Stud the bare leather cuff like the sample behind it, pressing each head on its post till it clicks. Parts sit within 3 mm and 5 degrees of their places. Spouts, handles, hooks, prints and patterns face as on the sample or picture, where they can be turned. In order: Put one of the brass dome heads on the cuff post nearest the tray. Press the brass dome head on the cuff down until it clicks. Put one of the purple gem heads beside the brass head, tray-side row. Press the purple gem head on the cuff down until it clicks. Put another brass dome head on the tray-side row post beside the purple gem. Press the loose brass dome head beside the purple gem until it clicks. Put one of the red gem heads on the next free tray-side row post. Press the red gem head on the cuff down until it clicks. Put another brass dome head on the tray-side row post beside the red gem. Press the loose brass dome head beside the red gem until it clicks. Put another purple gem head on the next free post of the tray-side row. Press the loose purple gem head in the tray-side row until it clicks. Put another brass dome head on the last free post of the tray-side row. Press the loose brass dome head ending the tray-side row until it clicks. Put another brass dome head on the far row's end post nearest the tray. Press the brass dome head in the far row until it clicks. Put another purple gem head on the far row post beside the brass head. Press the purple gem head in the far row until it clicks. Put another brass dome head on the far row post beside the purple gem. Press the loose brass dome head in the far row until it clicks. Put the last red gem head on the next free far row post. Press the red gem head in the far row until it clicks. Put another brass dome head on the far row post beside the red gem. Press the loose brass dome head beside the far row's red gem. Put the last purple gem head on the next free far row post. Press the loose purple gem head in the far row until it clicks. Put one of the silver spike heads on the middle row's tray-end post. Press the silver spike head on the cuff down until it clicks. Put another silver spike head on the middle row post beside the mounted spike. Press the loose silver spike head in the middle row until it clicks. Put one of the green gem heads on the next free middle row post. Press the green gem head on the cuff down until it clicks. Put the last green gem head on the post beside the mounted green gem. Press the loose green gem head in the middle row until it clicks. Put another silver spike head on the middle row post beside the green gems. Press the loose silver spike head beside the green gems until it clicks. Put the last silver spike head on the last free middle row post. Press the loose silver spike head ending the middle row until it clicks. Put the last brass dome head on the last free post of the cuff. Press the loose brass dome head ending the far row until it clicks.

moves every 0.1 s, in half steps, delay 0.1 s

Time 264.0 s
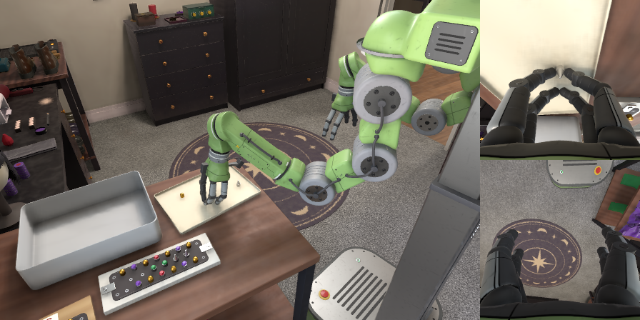C536 R591661519500600500424500435126t518426647i518574647m482574647r482426647e648626475 L469669433477597488545500411010t519513647i518487647m482493647r482507647e548644419

L502496500t500492497
L502490500
L500480498
L497466486
L489458471
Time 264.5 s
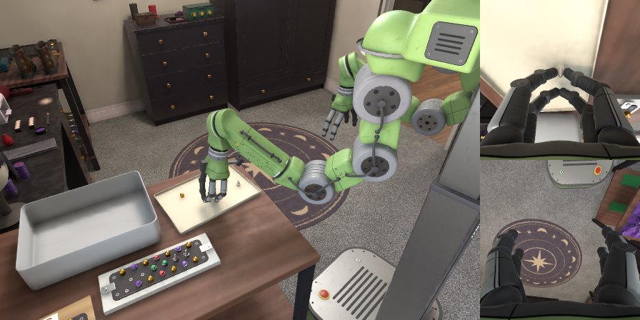C536 R591661519500600500424500435126t518426647i518574647m482574647r482426647e648626475 L468666433477597489545500411007t519512647i518489647m482494646r482506646e547643419

L479470446e483478488
L469484425e480486480
L464490415e476490476
L461490413e472490477
L461490413e469490475
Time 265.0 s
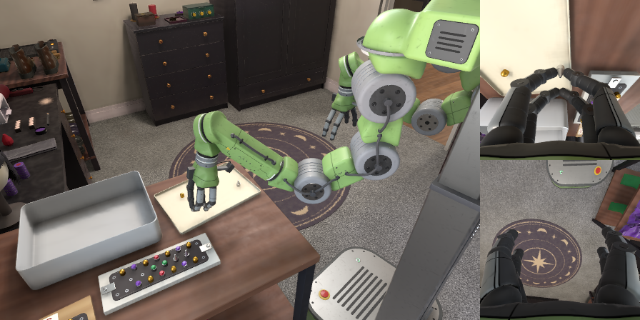C536 R591661519500600500424500435126t518426647i518574647m482574647r482426647e648626475 L461661415477597489545500411007t519512647i518489647m482494646r482506646e542639415

L464490415e467492473
L464490415e465490471
L464488415e465486469
L460492417e463482467
L454496422
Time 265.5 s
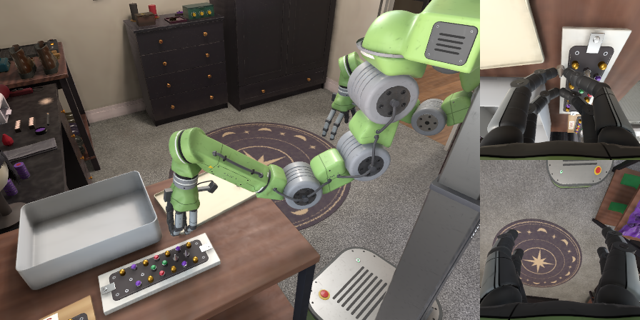C536 R591661519500600500424500435126t518426647i518574647m482574647r482426647e648626475 L450659392477597489545500411007t519512647i518489647m482494646r482506646e533635407

L445496429
L435496434
L432498438
L434498442
L447502453
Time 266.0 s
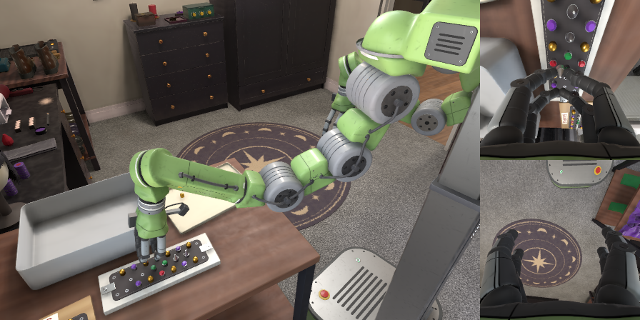C536 R591661519500600500424500435126t518426647i518574647m482574647r482426647e648626475 L436659374478597489545500411007t519512647i518489647m482494646r482506646e519628398

L465506467
L485504485
hold
L502498502
L502498502500502502500
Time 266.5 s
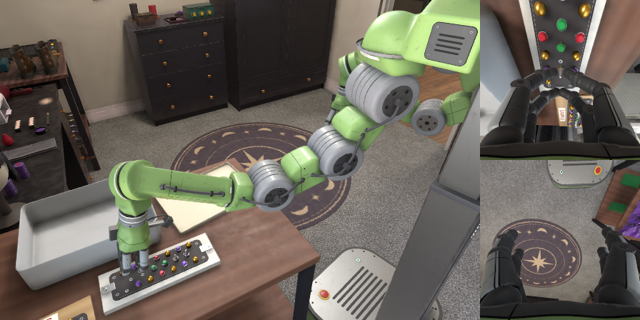C536 R591661519500600500424500435126t518426647i518574647m482574647r482426647e648626475 L427660366477597489545500411007t519512647i518489647m482494646r482506646e512622393

hold
hold
L500512500e496516500
L500526500e496520500
L500526500e502514502
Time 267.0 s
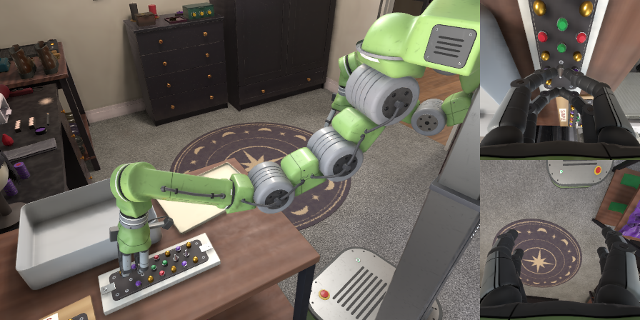C536 R591661519500600500424500435126t518426647i518574647m482574647r482426647e648626475 L427661366476597489544501410007t519512647i518489647m482494646r482506646e512624393

L500514500e502504502
L504508500e502502502
hold
hold
L504502502
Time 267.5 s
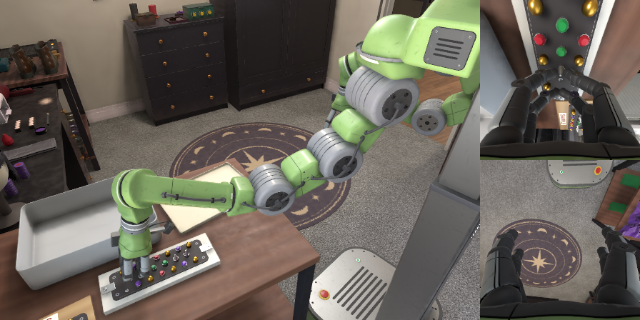C536 R591661519500600500424500435126t518426647i518574647m482574647r482426647e648626475 L426665366476597489544500410006t518512647i518490647m482494646r482506646e512626393

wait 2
Lt500497499i500504499m500503499r500497499
L504500502t501500500i500501500m500501500r500499500
Lt500501500i500499500m500499500r500501500
L504498502t500501500i500498500m500498500r500502500
L504490500t500502500i500497500m500498500r500502500
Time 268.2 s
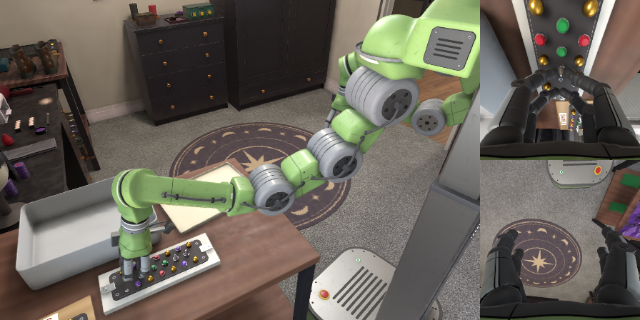C536 R591661519500600500424500435126t518426647i518574647m482574647r482426647e648626475 L426665366476597489544500410008t519513647i518490647m482493647r482507647e512626393

L506482499t500502500i500497500m500497500r500503500
L506484499t500505500i500495500m500493500r500508500
Lt500502500m500493500r500508500
Lm500494500
hold
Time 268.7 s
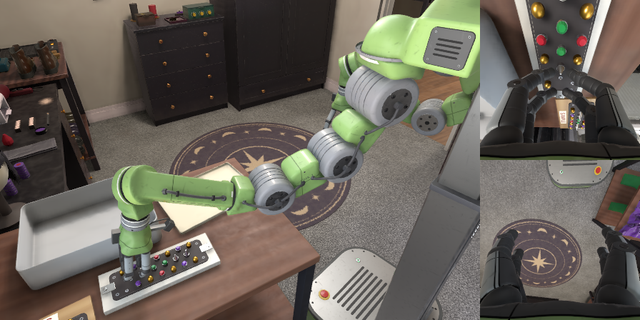C536 R591661519500600500424500435126t518426647i518574647m482574647r482426647e648626475 L427663366477597489544500410017t518518647i518485647m482486646r482513646e513625393

Lt500496499i500504499m500503500r500497500
Lt500494499i500506499m500505500r500495500
Lt500494500i500505500
Lt500495500i500504500m500505500r500495500
Lt500495500i500504500m500505500r500495500
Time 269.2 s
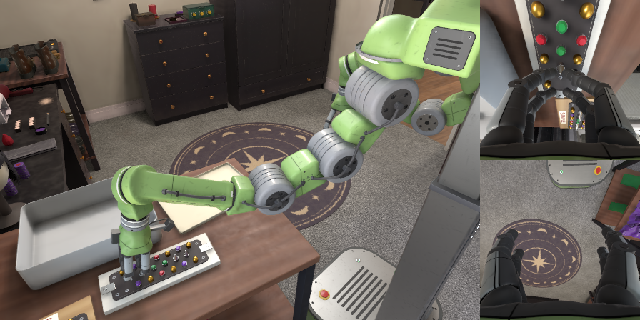C536 R591661519500600500424500435126t518426647i518574647m482574647r482426647e648626475 L427663366477597489544500410008t518512646i518488646m482488646r482512647e513625393

Lt500495500i500505500m500505500r500495500
Lt500499500i500505500m500505500r500495500
Lt500495497i500506497m500506497r500494497
Lt500486492i500520489m500518489r500481489
Lt500477486i500530480m500530480r500470480
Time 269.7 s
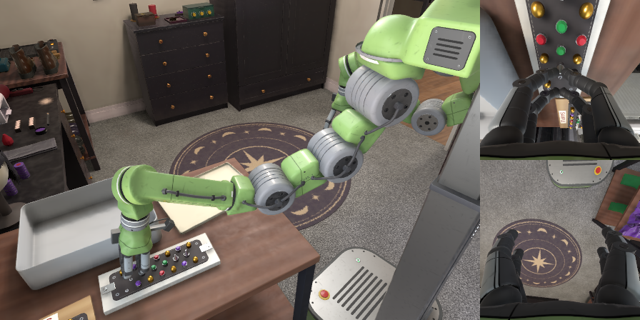C536 R591661519500600500424500435126t518426647i518574647m482574647r482426647e648626475 L427663366477597489544500410002t518509647i518491647m482493647r482507647e512625393

L502500500t500475485i500533478m500532478r500468478
L502514500t500476486m500531479
L502530500
L504546502t500477487
L504562502
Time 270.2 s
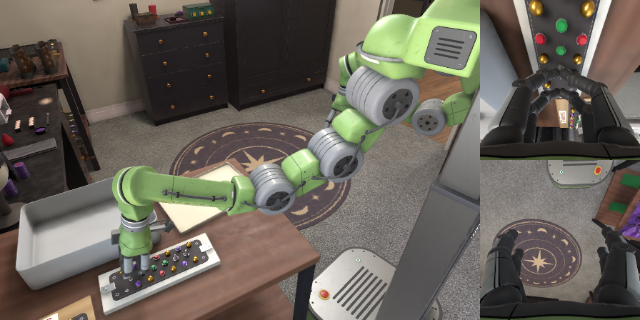C536 R592661519500600500424500435126t518426647i518574647m482574647r482426647e648626475 L427663366476596489544501410000t518506645i518492645m482495645r482505645e512626393

L502562502
hold
hold
hold
L504530500t500480489i500530484m500528483r500472482
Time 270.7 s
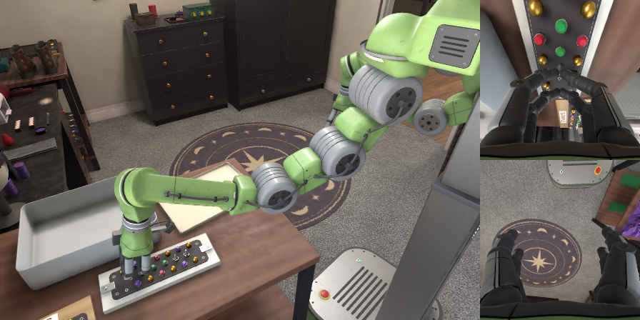C536 R592661519499600500424499435126t518426647i518574647m482574647r482426647e648626475 L427664366475596489544501410000t518506645i518491644m482495645r482505645e512626393

L504504500t500484492i500525488m500522487r500478487
L502494502t501487494i500521491m500518490r500482490
L504488502t501489495i500518492m500515492r500485492
L504488502t500490496i500514494m500513494r500487494
L504490500t500491496i500513495m500511495r500488495
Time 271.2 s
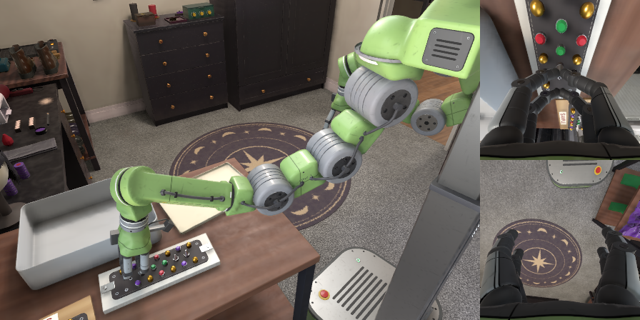C536 R591661519500600500424500435126t518426647i518574647m482574647r482426647e648626475 L427663366477597489544501410000t519507646i518492645m482495645r482505645e512625393

Lt500492496i500512495m500510495r500490495
Li500511495m500510495r500490495
Lt500492497m500509496
Lt500493497r500491496
Li500510495
hold
Lt500495498i500508497m500507497r500493497
Lt500498499i500503499m500502499r500498499
L504494500t500501500i500499500m500499500r500501500
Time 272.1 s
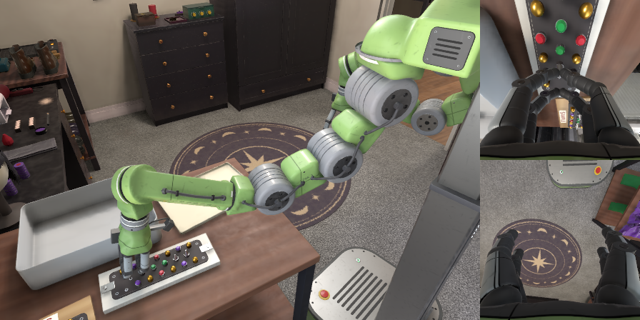C536 R591661519500600500424500435126t518426647i518574647m482574647r482426647e648626475 L427663366476597489544500410000t519506646i518492646m482494645r482506646e512625393

Lt500501500i500499500m500499500r500501500
L502496500t500502500i500498500m500498500r500502500
L502492500t500503500i500497500m500498500r500502500
L504486502t500507500i500494500m500494500r500506500
L513482509t500510500i500491500m500491500r500510500
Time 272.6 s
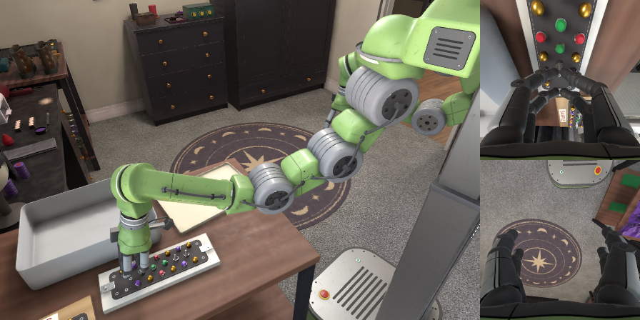C536 R591661519500600500424500435126t518426647i518574647m482574647r482426647e648626475 L427661366476597489544500410003t519508646i518489646m482492646r482508646e512625393

L526482522i500493500m500491500
L548488540m500494501r500506501
L568496556r500503501
L576498563
L577498567m500499500
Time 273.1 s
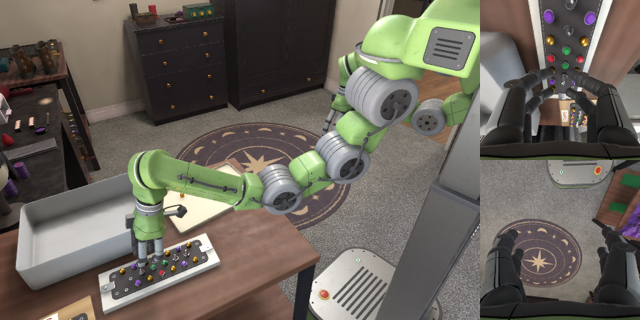C536 R591661519500600500424500435126t518426647i518574647m482574647r482426647e648626475 L434658373476596489544501410021t519518646i518481646m482482646r482518646e519630398

L571500571
L562502578
L556504581
L554506583
L554506585
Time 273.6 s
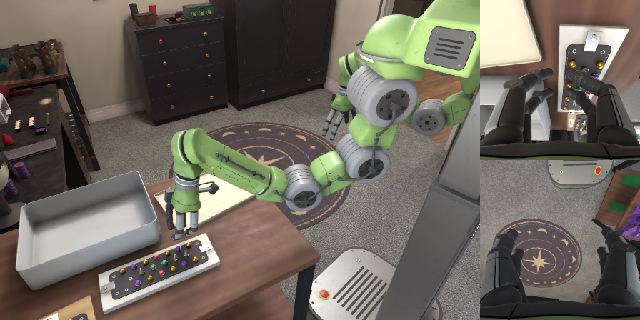C536 R591661519500600500424500435126t518426647i518574647m482574647r482426647e648626475 L452658393476596489544501410021t519518646i518481646m482481646r482518647e534637407

L552506585
L552506585500500498500
L552504585
L554504583
L554504583
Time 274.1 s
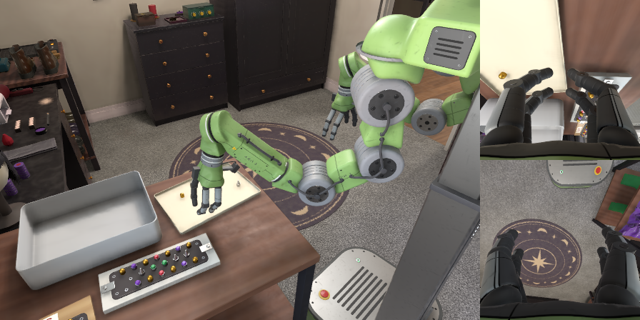C536 R591661519500600500424500435126t518426647i518574647m482574647r482426647e648626475 L467660419476596488545500410021t519518646i518481646m482481646r482518647e546640415

L552502583
L552502583
L552502583
L550504580
L540506564
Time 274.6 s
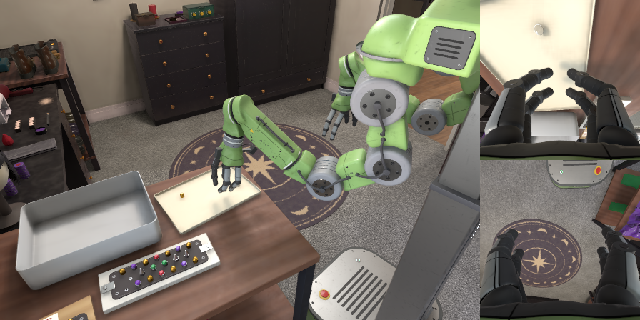C536 R591661519500600500424500435126t518426647i518574647m482574647r482426647e648626475 L481661442476596488545500410021t519518646i518481646m482481646r482518647e554640420

L528508543
L514504521
hold
L502500498
L502500498
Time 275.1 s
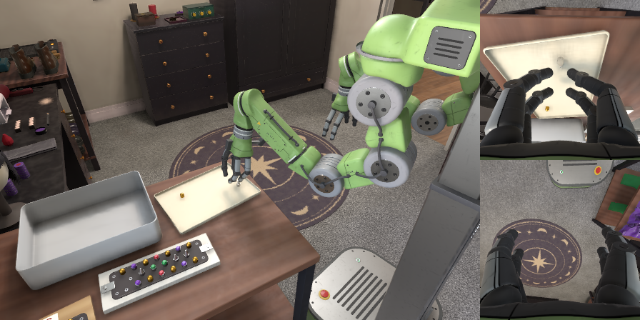C536 R591661519500600500424500435126t518426647i518574647m482574647r482426647e648626475 L487662453477597488545500410021t519518646i518481646m482481646r482518647e556640422

hold
hold
L502522500
L500542500e509524493
L500534498e509514493
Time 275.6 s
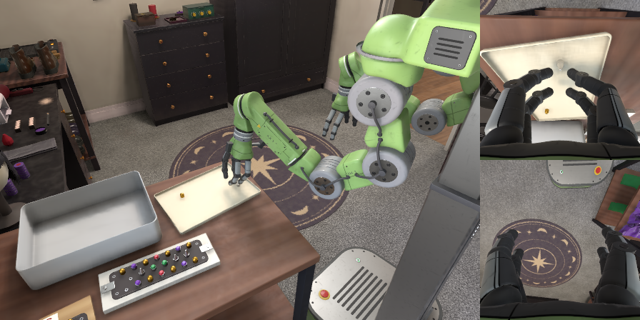C536 R591661519500600500424500435126t518426647i518574647m482574647r482426647e648626475 L487664453477597488545500410021t519518646i518481646m482481646r482518647e557642422

L502516498e506504495
hold
hold
hold
Lt500498500i500502500m500502500r500497500
Lt500496500i500505500m500505500r500495500
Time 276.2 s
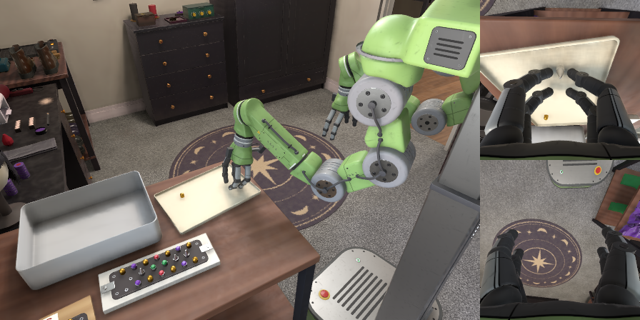C536 R591661519500600500424500435126t518426647i518574647m482574647r482426647e648626475 L487669452477597488544500410021t519518646i518481646m482481646r482518647e558643421

Lr500494499
Lt500496500i500505500m500505500r500494499
Lt500496500i500505500m500505500r500495500
Lt500496500i500505500m500505500r500496500
Lt500501500i500500499m500505500r500496500
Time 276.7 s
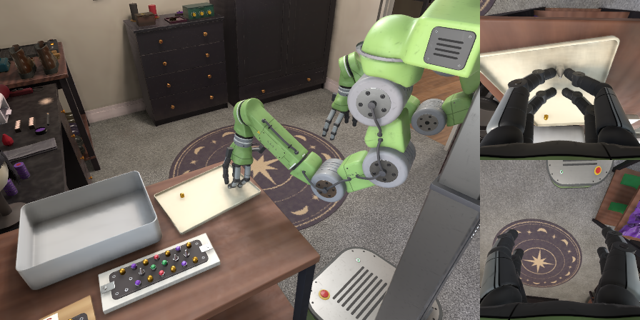C536 R591661519500600500424500435126t518426647i518574647m482574647r482426647e648626475 L487669452477597488544500410010t519513646i518487647m482488647r482511646e558643421

Li500500499m500505500r500495500
Lm500505500
Lm500503500r500498500
Lt500496499i500505499m500504498r500496498
Lt500493498i500509497m500508496r500492496
hold
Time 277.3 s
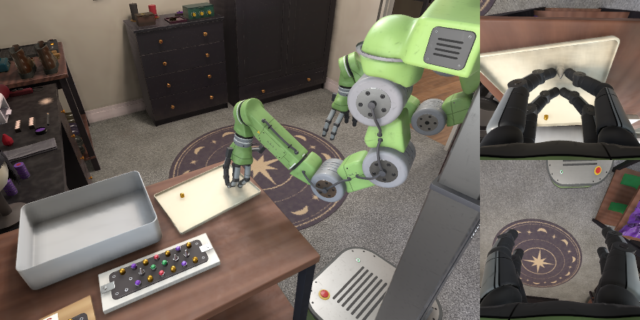C536 R591661519500600500424500435126t518426647i518574647m482574647r482426647e648626475 L487669453477597488544500410011t519514646i518487646m482493647r482507647e558643421

L502490500m500506497r500494497
L500478498
L493466487m500506497
L485460471r500494497
L469470445m500507497
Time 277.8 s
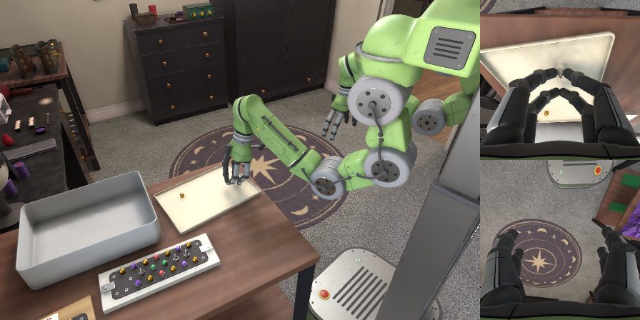C536 R591661519500600500424500435126t518426647i518574647m482574647r482426647e648626475 L486665452477597489544500410008t519512646i518488646m482494646r482506646e557641421

L454486420r500493497
L447494409i500508497
L447496409
L447494409
L447494409
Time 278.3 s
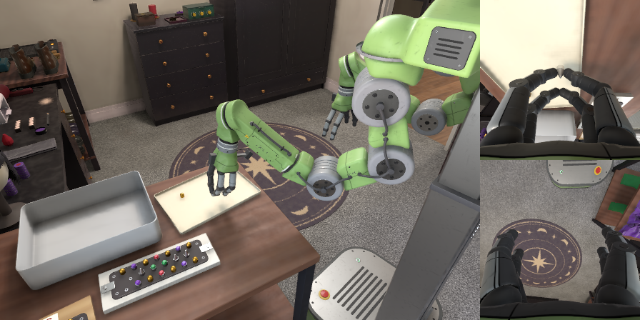C536 R591661519500600500424500435126t518426647i518574647m482574647r482426647e648626475 L476661434477597489544500410007t519512646i518489646m482494646r482506646e552639417

L447492409
L447490409
L447490409
L447490409
L447490411
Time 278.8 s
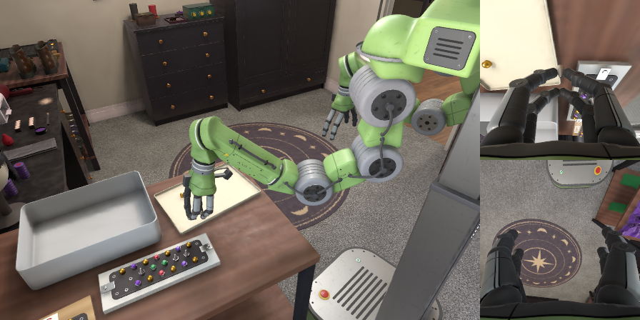C536 R591661519500600500424500435126t518426647i518574647m482574647r482426647e648626475 L460660406477597489544500410007t519512646i518489646m482494646r482506646e541637411

L445492411
L440494415
L434496422
L427498431
L419496435
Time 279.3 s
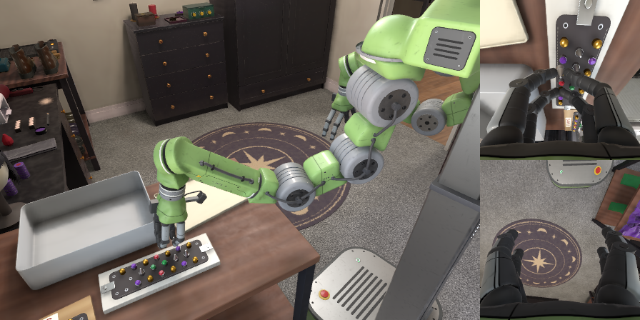C536 R591661519500600500424500435126t518426647i518574647m482574647r482426647e648626475 L443659382478597489544500410007t519512646i518489646m482494646r482506646e525632402

L418496438
L422496439
L439502454
L459506470
L481504488
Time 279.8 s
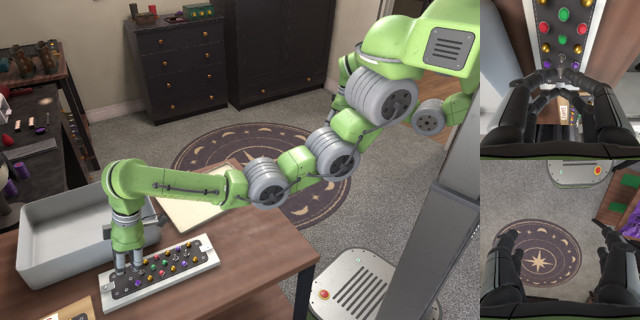C536 R591661519500600500424500435126t518426647i518574647m482574647r482426647e648626475 L423659365478597489544500410007t519512646i518489646m482494646r482506646e508619392

L496498498
hold
hold
hold
hold
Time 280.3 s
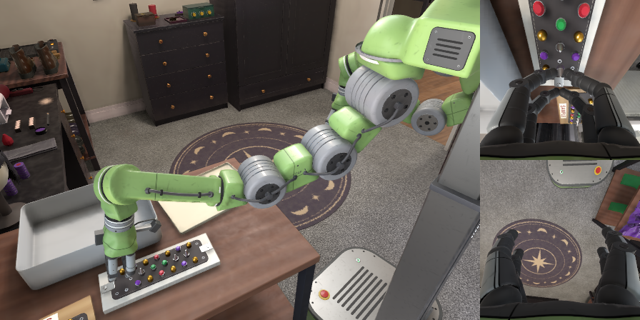C536 R591661519500600500424500435126t518426647i518574647m482574647r482426647e648626475 L420660363477597488544500410007t519512646i518489646m482494646r482506646e507618391

L500514500
L500528500
L500526500
L502516502
L502506500
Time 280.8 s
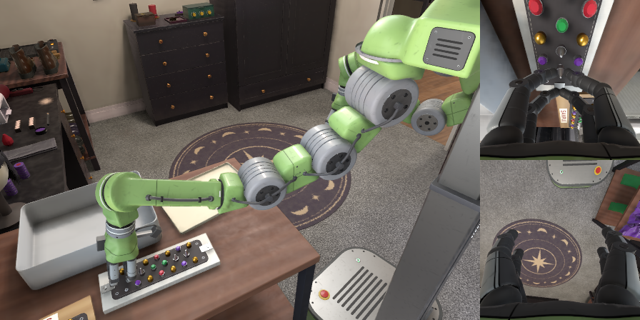C536 R591661519500600500424500435126t518426647i518574647m482574647r482426647e648626475 L420665363477597489545500410007t519512646i518489646m482494646r482506646e507619391

L504502500
hold
hold
hold
L502500500t500498499i500503499m500504499r500496499
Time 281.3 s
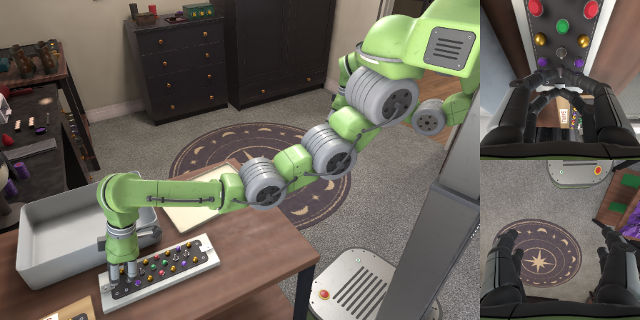C536 R591661519500600500424500435126t518426647i518574647m482574647r482426647e648626475 L420665363477597488544500410007t518512646i518489646m482494646r482506646e507619392

L502498500t500501500i500501500m500501500r500499500
Li500499500m500499500r500501500
Lt500502500i500498500m500498500r500502500
L504490500t500502500i500497500m500498500r500502500
L506482499t500503500i500497500m500497500r500503500
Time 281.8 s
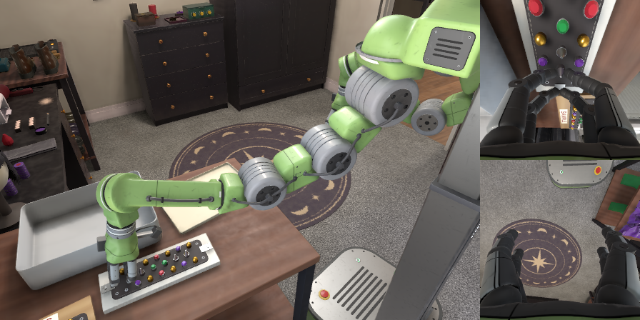C536 R591661519500600500424500435126t518426647i518574647m482574647r482426647e648626475 L420665363477597489544500410010t518514646i518488646m482492646r482508646e507619392

L504484500t500503500i500496500m500493500r500507500
Lt500501500i500498500m500493500r500508500
L502496502t500501500i500498500m500494500
hold
hold
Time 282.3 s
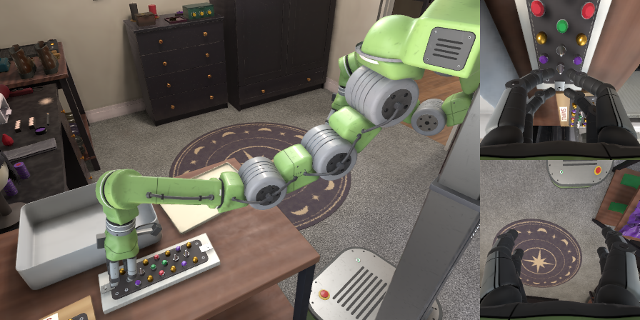C536 R591661519500600500424500435126t518426647i518574647m482574647r482426647e648626475 L420663363477597488544500410017t518517646i518484646m482484646r482516646e507619392

hold
Lt500496500i500504500m500505500r500496500
hold
Lt500496500r500496500
Lt500496500i500504500m500505500r500495500
Lt500496500m500505500
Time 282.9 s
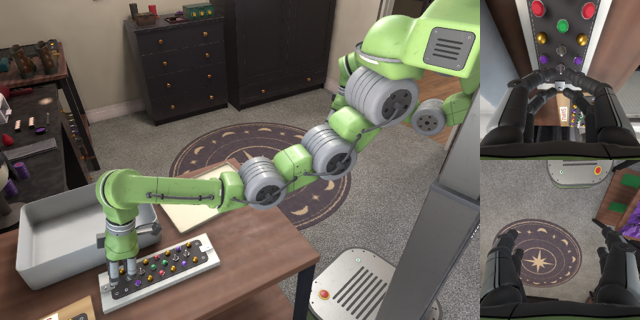C536 R591661519500600500424500435126t518426647i518574647m482574647r482426647e648626475 L420663363477597488544500410010t518513646i518487646m482488646r482513646e507619392

Lt500496500i500504500m500505500r500495500
Lt500496500i500504500m500505500r500495500
Lt500498500m500504500r500495500
L502506500t500496498i500505497m500506497r500494497
L502524500t500487493i500519490m500519489r500481489
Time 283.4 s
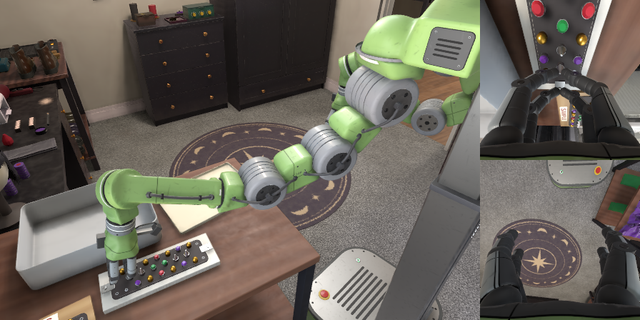C536 R591661519500600500424500435126t518426647i518574647m482574647r482426647e648626475 L420663363477597488544500410002t518509647i518490647m482493647r482507647e507619392

L504540500t500479488i500530482m500531480r500470480
L504554500t500477487i500532480m500533477r500468478
L504562502
Lt500477487
hold
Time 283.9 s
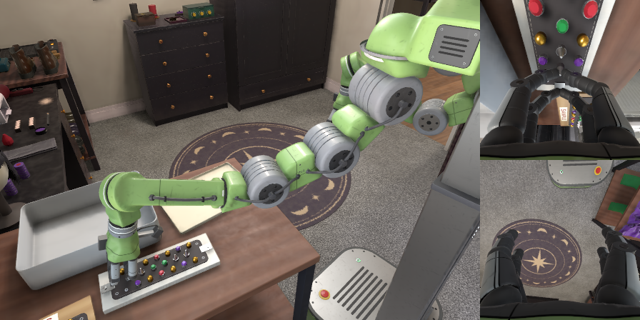C536 R593661519499600500424499435126t518426647i518574647m482574647r482426647e648626475 L420664363475596488544501410000t518508645i518492644m482496645r482505645e507619391

L504560502
hold
L504544502t501482491i500526487m500526484r500475484
L504516502t501485494i500521491m500521488r500479489
L504498502t501488495i500518493m500517491r500483491
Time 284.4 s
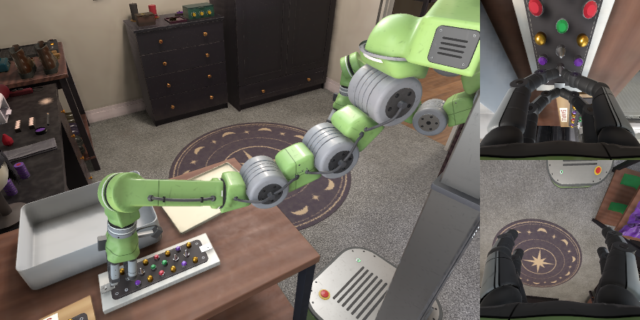C536 R592661519499600500424499435126t518426647i518574647m482574647r482426647e648626475 L420664363476596489544501410000t518507645i518491644m482496645r482505645e507619391

L502492502t501490496i500515494m500515492r500485493
L504490502t500491496i500513495m500513494r500487494
L504490502t500492496i500511495m500512494r500489494
Lt500492497i500510496m500511495r500490495
Li500509496m500510495
